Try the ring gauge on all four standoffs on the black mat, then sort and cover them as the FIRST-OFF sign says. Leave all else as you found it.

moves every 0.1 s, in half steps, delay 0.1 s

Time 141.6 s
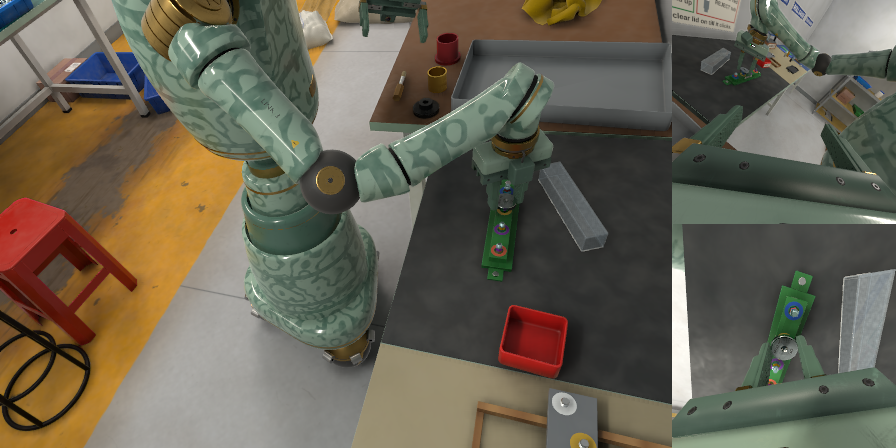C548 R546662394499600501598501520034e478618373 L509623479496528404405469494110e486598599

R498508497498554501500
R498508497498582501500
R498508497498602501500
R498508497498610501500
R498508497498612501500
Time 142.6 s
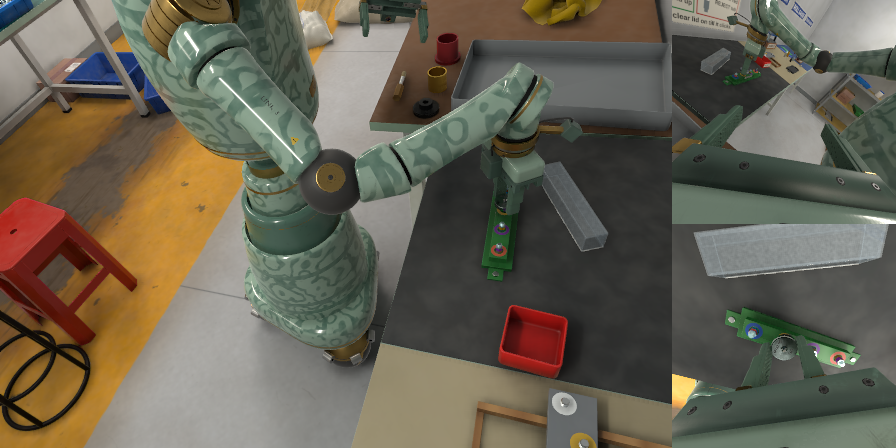C548 R546663393500600501522501402034e478615371 L509623479496528404405469494110e486598599

R496508498500538500500
R497508499498536501500
R497510499499552503500
R497510499499582503500
R497508499501604502500
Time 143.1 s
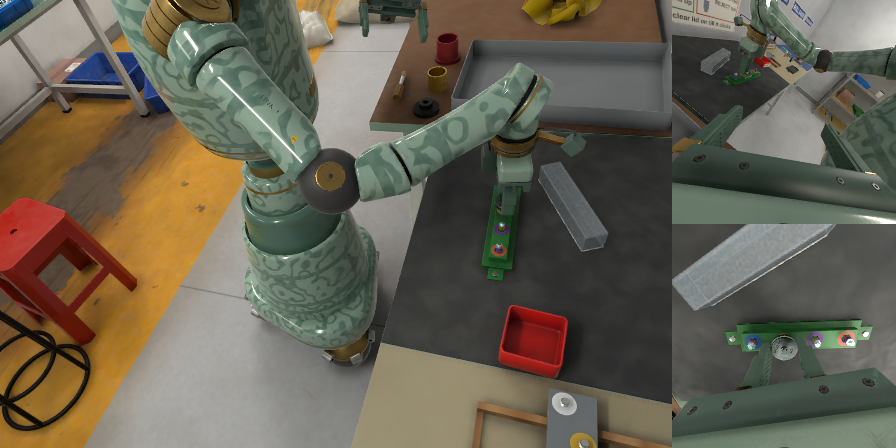C548 R546663393500600500479500402034e478615370 L509623479496528404405469494110e486598599

R496508500501610502500
R496508500501610502500
R496508500499612503500
R498508501499612503500
R498508501500612500500
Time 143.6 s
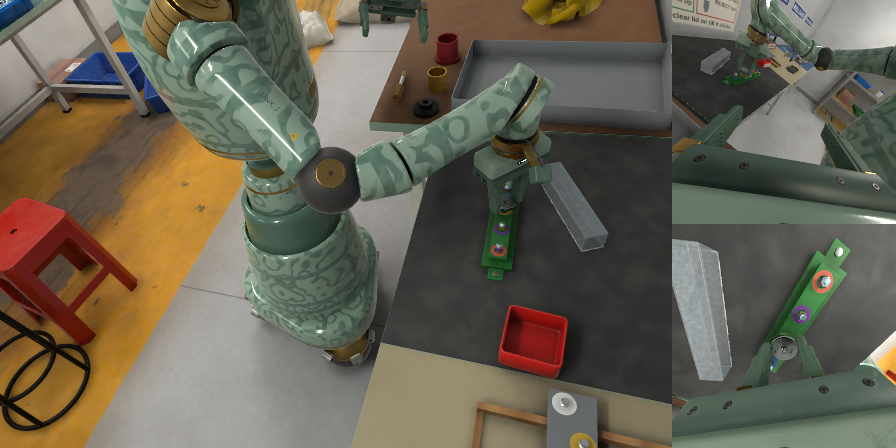C548 R546663393499600500406499467034e478613369 L509623479496528404405469494110e486598599

R498510501500586500500
R498508501500542500500
hold
hold
hold
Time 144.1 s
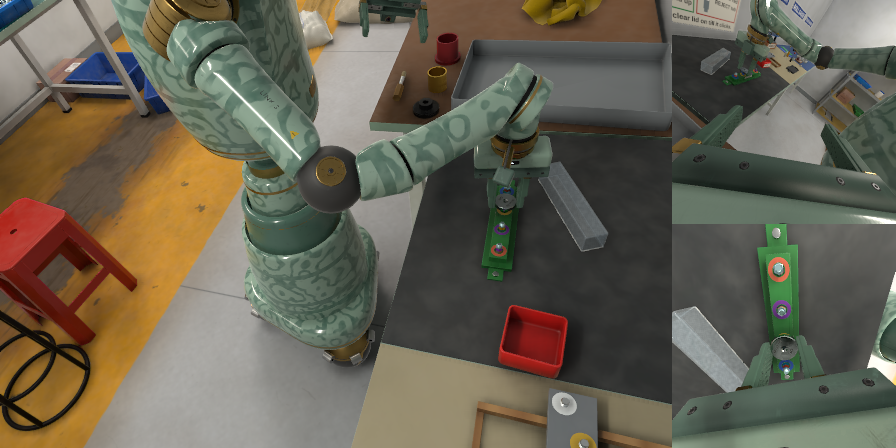C548 R546663393499600500401499516034e479611368 L509623479496528404405469494110e486598599

R500502500
R500504500501500502512
hold
R499502503502492499500
R498498501502454499500
R499498498500412500500
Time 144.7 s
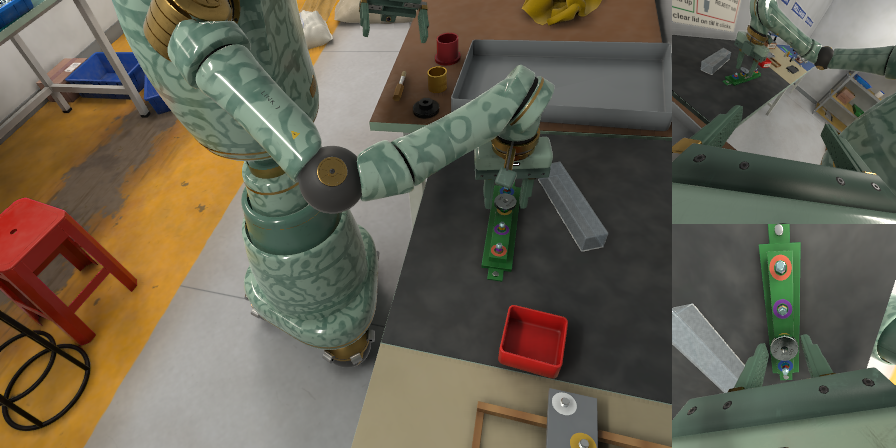C548 R546663393499600501401499513046e479612368 L509623479496528404405469494110e486598599

R500500500500394500500
R498500501502390499500
R498498501502388499500e496510505
R500498500502390499500
R500500500500390500500
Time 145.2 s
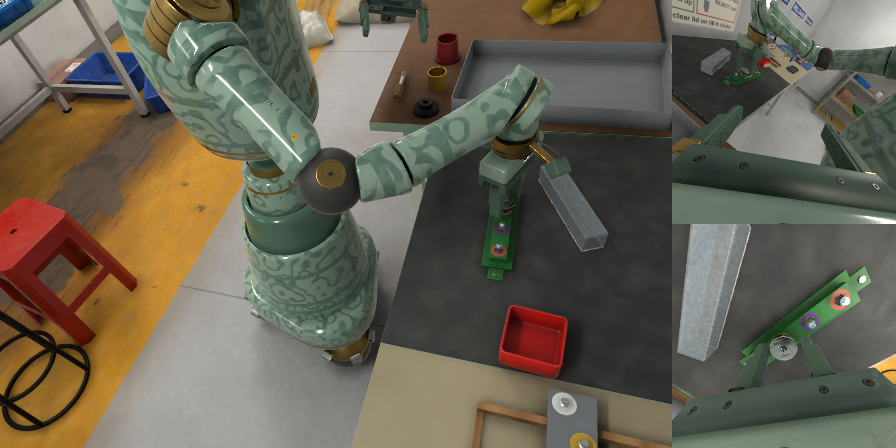C548 R546663393499600501431500428046e478613369 L509623479496528404405469494110e486598599

R500500500500390500500
R498500501500390500500
R497500499502390499500
R499500498502390499500e497510506
R500498500500390500500
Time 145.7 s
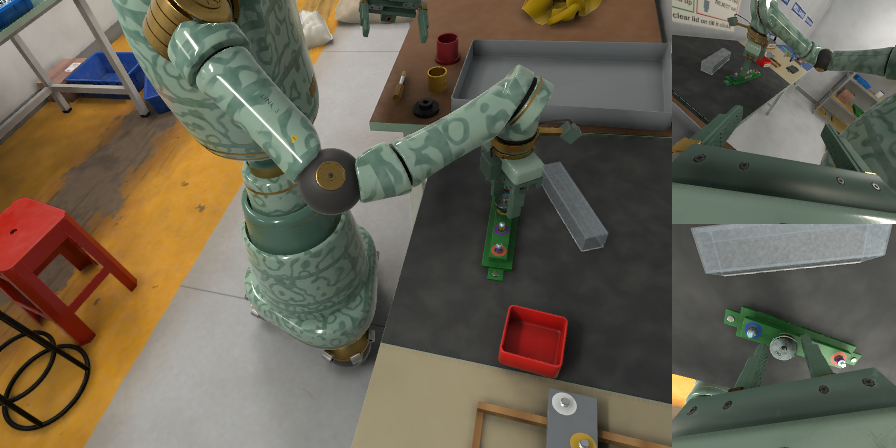C548 R546663393499600501536501407046e478614369 L509623479496528404405469494110e486598599

R498500501500390500500
R500498500500390500500
R500500500500390500500
R500500500502390499500e499508505
R500500500502390499500
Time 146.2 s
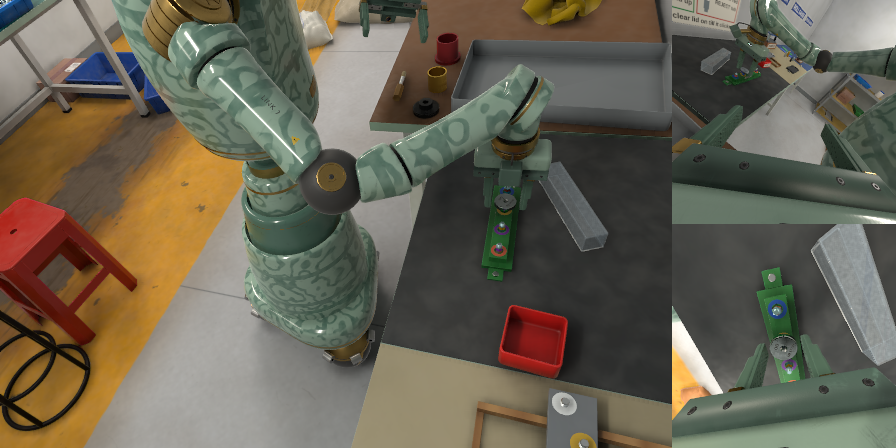C548 R546663393499600501599502483046e478615371 L509623479496528404405469494110e486598599

R498498501502390499500
R498498501500390500500
R499500498500390500500
R499500498502390499500e497508506
R500500500502390499500
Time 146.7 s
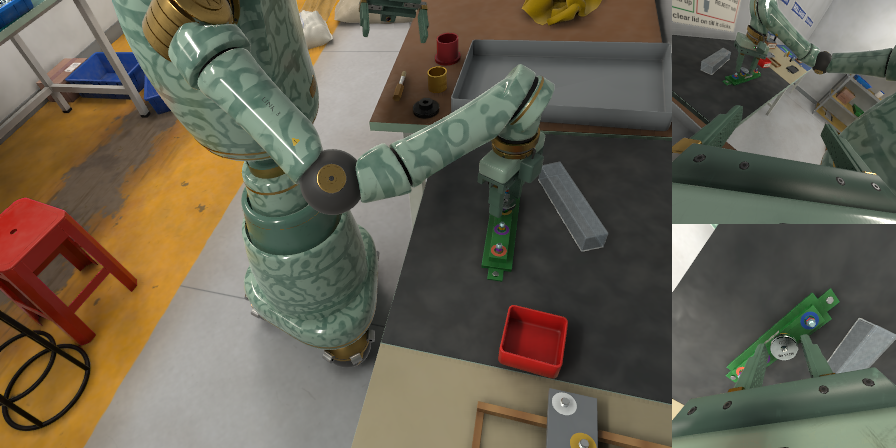C548 R546663393498600501565501576046e478616371 L509623479496528404405469494110e486598599

R498500501502390499500
R500498500502390499500
R500498500501390497500
R500498500501390497500e499508505
R498500501500390500500
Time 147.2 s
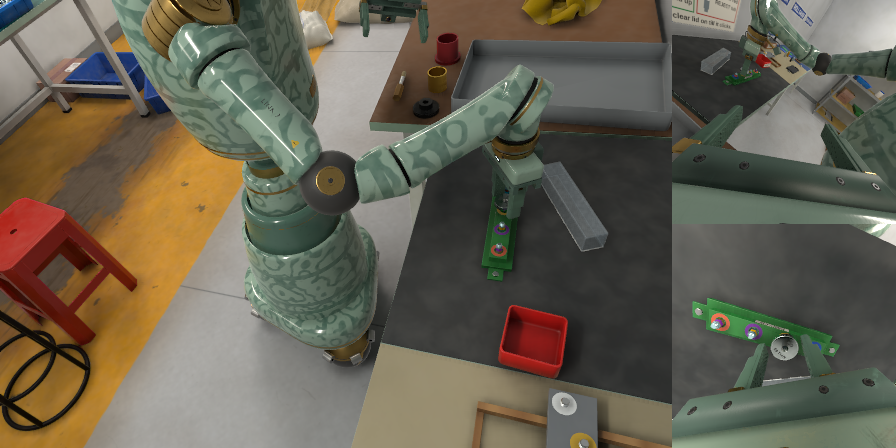C548 R546663393499600501468499595046e478617372 L509623479496528404405469494110e486598599

R498500501500398500500
R499500498500436500500
R499500498500476500500
hold
hold
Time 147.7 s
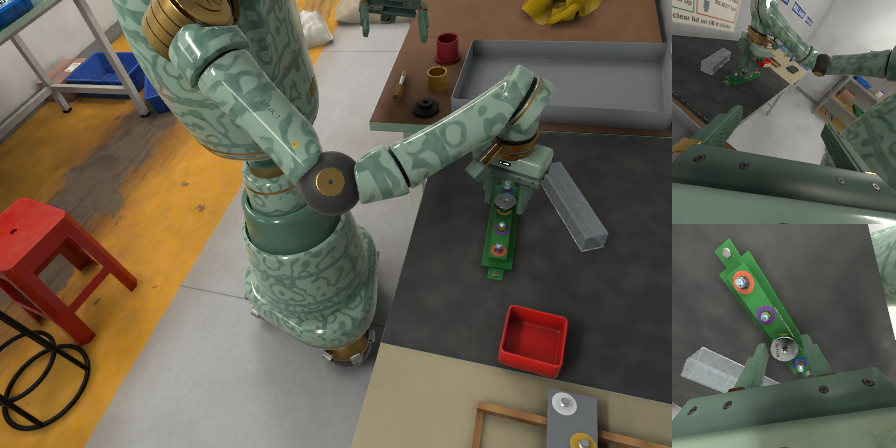C548 R546663393499600500420499560046e477618373 L509623479496528404405469494110e486598599

R498496501
R498496501500500500478
R500496500500502500500
R500498500500510500500
R498498501500548500500
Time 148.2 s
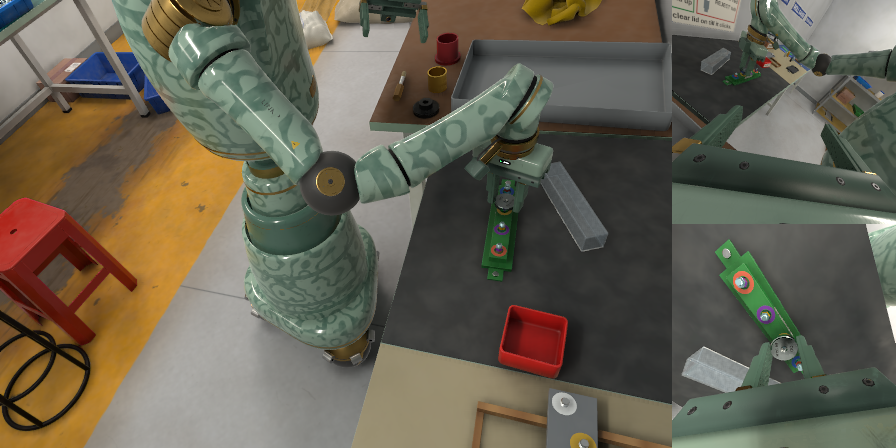C548 R546663393499600500421499561034e477618373 L509623479496528404405469494110e486598599

R498498501500588500500
R500498500500606500500e501500502
R500500500498610501500
R500500500498612501500
R500498500499610498500
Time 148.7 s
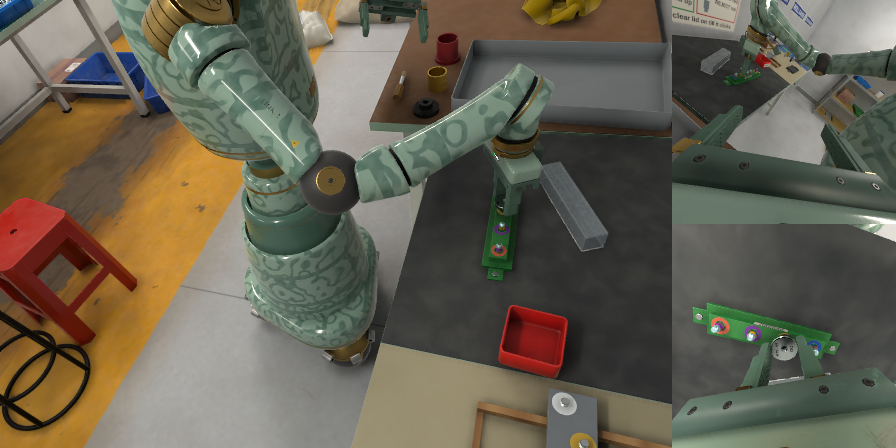C548 R546663393498600501494499600034e478617373 L509623479496528404405469494110e486598599

R500498500499610498500
R500498500498610501500
R500498500498610501500e502498499
R499500498498610501500
R499500498500612500500
